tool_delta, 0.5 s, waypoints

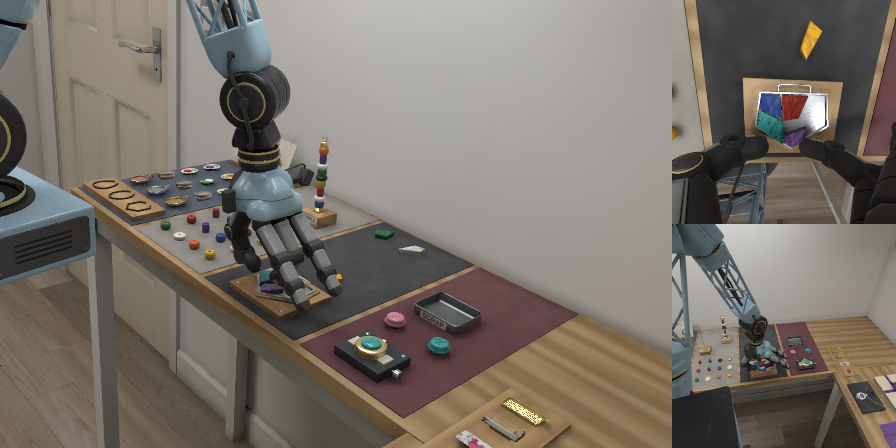R -64 503 952, 10 100 -1, 68 -7 -73, 34, tips 0 -29 158, 30 125 157, 0 27 161, -30 124 157. Base. Camera 539, 4 39 92, 100 -9 0

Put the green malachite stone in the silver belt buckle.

R495507501505493500501t500500500i500501500m500500500r500499500
